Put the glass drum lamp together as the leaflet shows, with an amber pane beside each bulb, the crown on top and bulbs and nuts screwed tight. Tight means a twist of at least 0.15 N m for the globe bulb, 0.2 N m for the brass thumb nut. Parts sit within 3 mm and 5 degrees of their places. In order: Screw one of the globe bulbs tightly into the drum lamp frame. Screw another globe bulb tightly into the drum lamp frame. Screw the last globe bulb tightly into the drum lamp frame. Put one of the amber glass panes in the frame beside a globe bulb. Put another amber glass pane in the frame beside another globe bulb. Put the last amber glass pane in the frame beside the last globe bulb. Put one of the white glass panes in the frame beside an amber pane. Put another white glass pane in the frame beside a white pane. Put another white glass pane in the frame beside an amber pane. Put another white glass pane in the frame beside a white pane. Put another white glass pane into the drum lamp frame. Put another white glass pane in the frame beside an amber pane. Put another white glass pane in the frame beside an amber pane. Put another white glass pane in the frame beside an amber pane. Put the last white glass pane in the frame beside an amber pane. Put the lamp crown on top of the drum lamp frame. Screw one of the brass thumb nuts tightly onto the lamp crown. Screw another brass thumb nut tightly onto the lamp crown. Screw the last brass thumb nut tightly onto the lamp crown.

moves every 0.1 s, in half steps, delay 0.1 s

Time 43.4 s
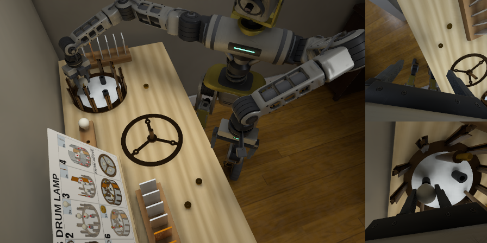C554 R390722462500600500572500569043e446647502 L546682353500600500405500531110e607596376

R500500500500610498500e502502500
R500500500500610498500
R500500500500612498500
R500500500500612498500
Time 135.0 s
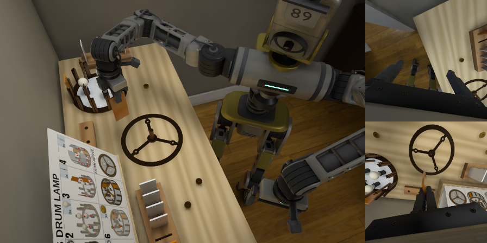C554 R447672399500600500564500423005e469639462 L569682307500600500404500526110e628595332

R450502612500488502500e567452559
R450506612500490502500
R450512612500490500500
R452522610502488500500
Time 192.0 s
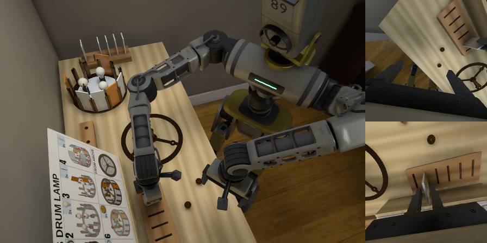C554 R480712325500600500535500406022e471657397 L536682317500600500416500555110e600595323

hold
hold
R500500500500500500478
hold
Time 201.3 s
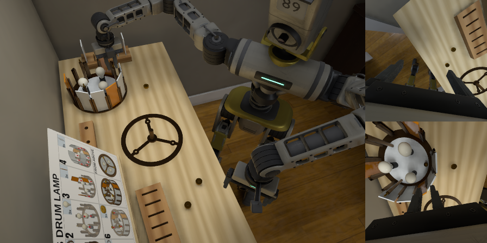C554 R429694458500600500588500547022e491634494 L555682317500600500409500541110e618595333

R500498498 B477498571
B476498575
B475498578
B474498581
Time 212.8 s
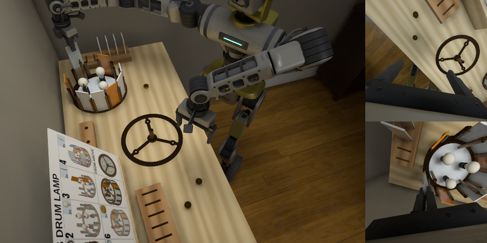C554 R380694487500600500576500435005e445644519 L516682370500600500416500554110e580595376

R500546500
R500560500
R500562500
R500554500
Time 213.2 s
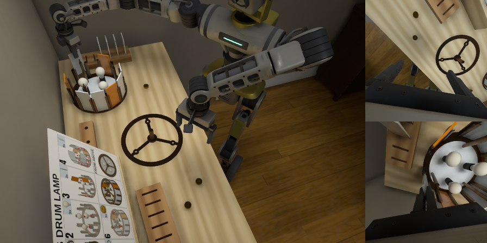C554 R380704487500600500576500435005e445645519 L516682370500600500416500554110e580595376

R500538500
R502526500
R500520500
R500516500
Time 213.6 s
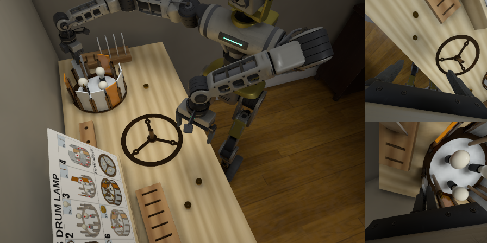C554 R380712487500600500576500435005e444647519 L516682370500600500416500554110e580595376

R500510500
hold
hold
hold
R500500500
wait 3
R500500500500500500510
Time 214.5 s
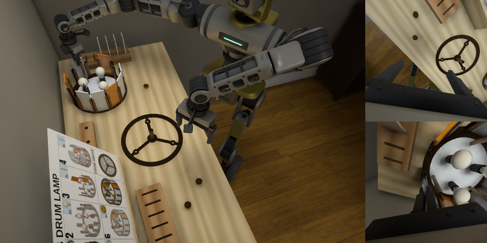C554 R380713487500600500576500435005e444647518 L516682370500600500416500554110e580595376

hold
hold
R500496500
R500480500
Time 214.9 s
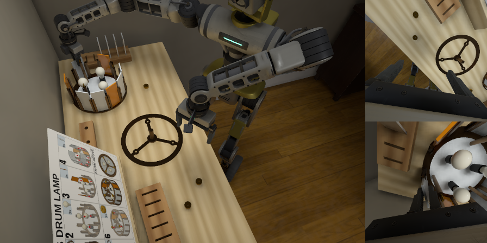C554 R380713487500600500576500435015e444647518 L516682370500600500416500554110e580595376

R500460502
R505444512500492500500
R512438525500480500507
R524460552500458500500
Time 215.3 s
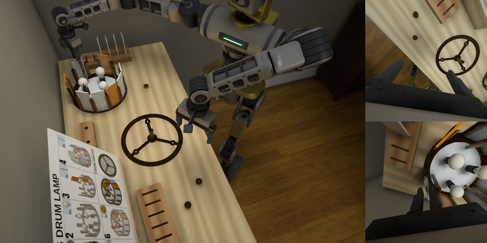C554 R381704489500600500579500438015e445645520 L516682370500600500416500554110e580595376

R536488578500440498500
R543504593500430498500
R543506595500426500500
R541504589500430500500
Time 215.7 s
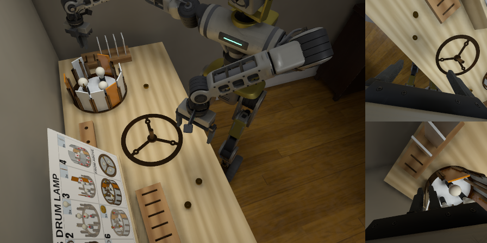C554 R389701506500600500598500479016e453638533 L516682370500600500416500554110e580595376

R536504580500438498500e543478543
R529504566500448498500e537488533
R524504550500458500500e528492526
R516502533500472500500
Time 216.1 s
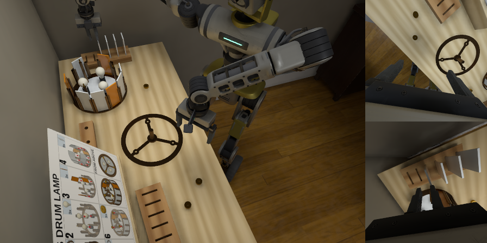C554 R396702522500600500598500522022e462633543 L516682370500600500416500554110e580595376

R509502519500484500500
R503502510
R500500504500498498500
hold
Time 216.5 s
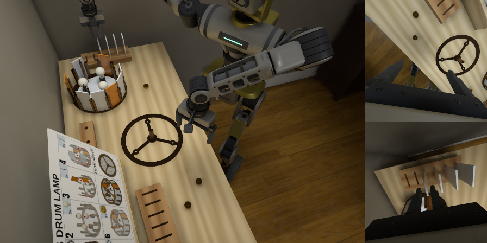C554 R398702526500600500595500533022e465632545 L516682370500600500416500554110e580595376

R500500500500500500500
hold
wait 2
R498514500
R498530498
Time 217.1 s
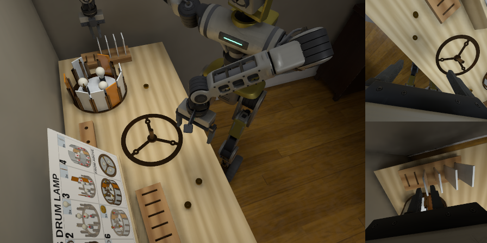C554 R398703526500600500594500533022e465632545 L516682370500600500416500554110e580595376

R498542498
R500544500
R500534500
R500522500500500502500
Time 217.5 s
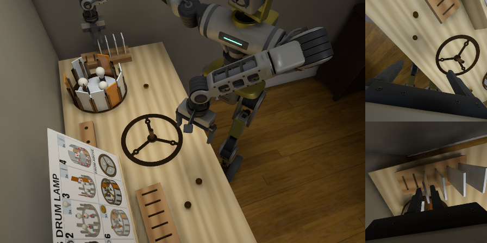C554 R397711526501600500594499533022e463633544 L516682370500600500416500554110e580595376

R500510500
hold
hold
R500500500500500500478
hold
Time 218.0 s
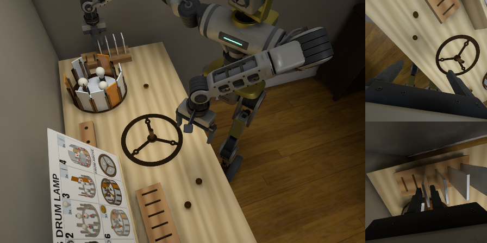C554 R397713526500600500594500533022e463633543 L516682370500600500416500554110e580595376

hold
hold
hold
hold
R500480500
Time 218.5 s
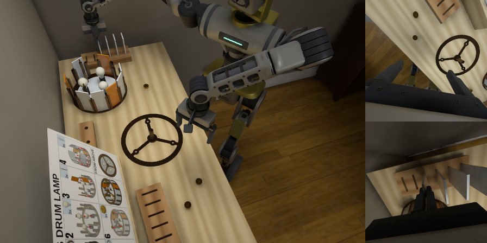C554 R397713526500600500594500533005e463633543 L516682370500600500416500554110e580595376

R500458500
R500434498
R497418492500502500500
R491412481500506500500e500498500
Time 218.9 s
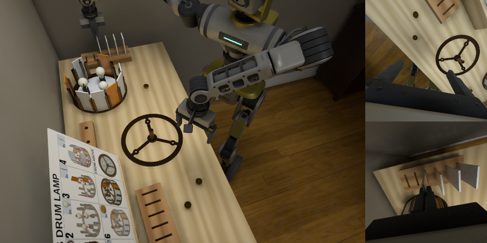C554 R397700525499600500595501532005e465631545 L516682370500600500416500554110e580595376

R484416467500510498500
R474420444500516498500
R464424424500522500500
R457430409500524500500
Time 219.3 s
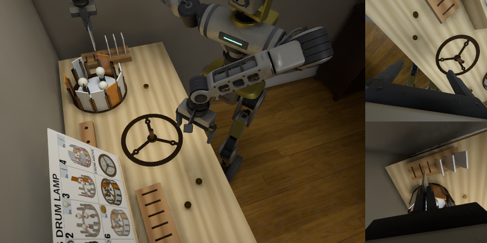C554 R393684516500600500597500523005e462632542 L516682370500600500416500554110e580595376

R457438407500526500500
R466456426500522500500
R476472450500514502500
R481478461500510502500
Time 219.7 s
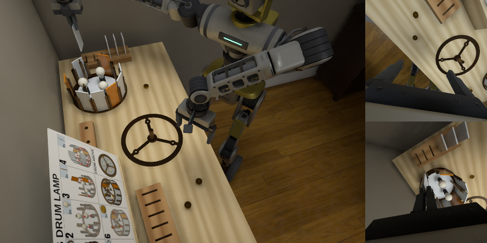C554 R385673499501600500600499507005e449639527 L516682370500600500416500554110e580595376

R483478461500510500500
R483480459500512500500e478500447 Le500502500
R474478444500516500500e477482434 Le498502500
R462470425500522502500e471466404
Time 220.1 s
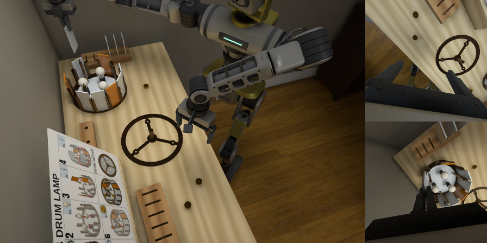C554 R381668490501600500600499498005e443642516 L516682370500600500416500554110e580595376

R462492415502522502500e479474399
R469544428502518502500
R479584453500514500500
R488590479
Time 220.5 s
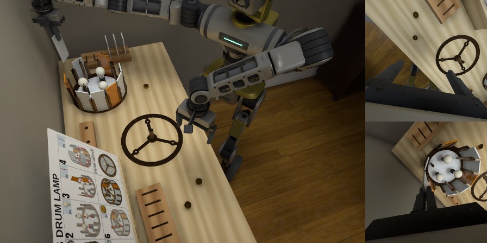C554 R374672474500600501599500483005e439638497 L516682370500600500416500554110e580595376

R495574492
R498550498
R500528500
hold
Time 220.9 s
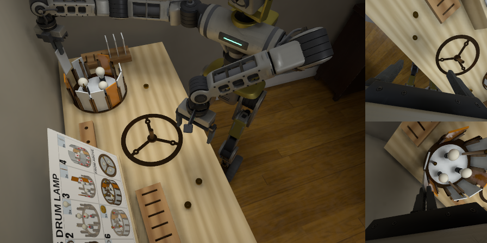C554 R373686472501600500598499481005e439645497 L516682370500600500416500554110e580595376

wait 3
R500500500
hold
hold
R502512500500502502500
R502522500
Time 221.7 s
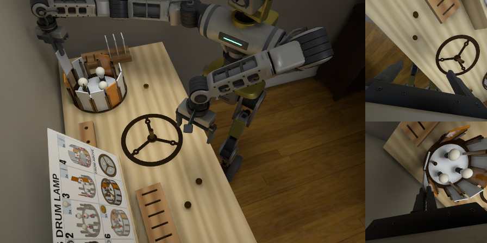C554 R373687472500600500598500481005e439645498 L516682370500600500416500554110e580595376

R500526502
R500526500
R500528500
R500532500
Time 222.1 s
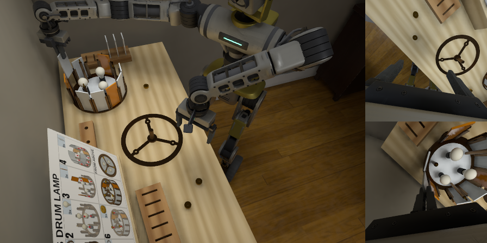C554 R373692473500600500598500480005e439648500 L516682370500600500416500554110e580595376

R500546500
R500560500
R500562500
R500552500
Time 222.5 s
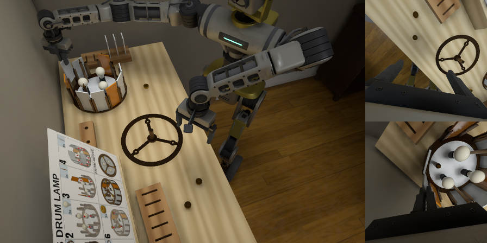C554 R373702473500600500598500480005e439651501 L516682370500600500416500554110e580595376

R500538500
R500526500
R500520500
R500516500
